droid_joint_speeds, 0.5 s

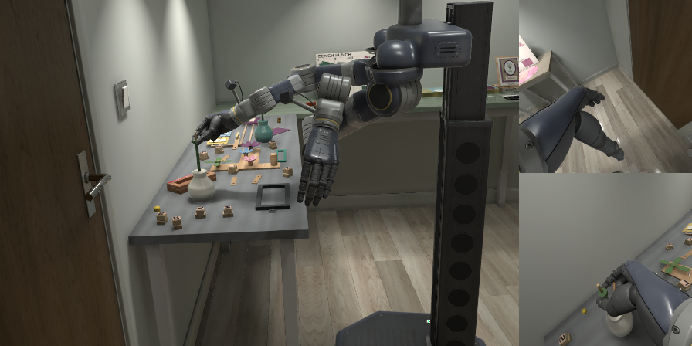R joints 22 82 -94 88 -159 67 -30, 657 -17 193, 59 56 -58, 69 -73 -1, 7, tips 16 32 124, 16 62 126, 6 45 63, -10 43 56, -22 41 51. L joints -39 63 69 143 -73 -89 7, 283 385 188, 30 -2 -96, 9 -99 5, 96, tips 15 12 123, 21 -106 124, 4 -106 125, -13 -107 122, -28 -104 102. Torso joints 523. Base. Camera 152 1458 589, 20 -93 -32, -98 -19 -6

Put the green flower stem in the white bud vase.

[0.00, 0.01, -0.09, -0.02, -0.02, -0.04, 0.09, 1.00, 0.000, 0.000, 0.000, 0.000, 0.000, 0.000, 0.000, 0.000, 0.000, 0.000, 0.000, 0.000, 0.000, 0.000, 0.000, 0.00, 0.00, 0.00, 0.00, 0.00, 0.00, 0.00, 0.00, 0.000, 0.000, 0.000, 0.000, 0.000, 0.000, 0.000, 0.000, 0.000, 0.000, 0.000, 0.000, 0.000, 0.000, 0.000, -0.001, 0.000, 0.000, 0.000]
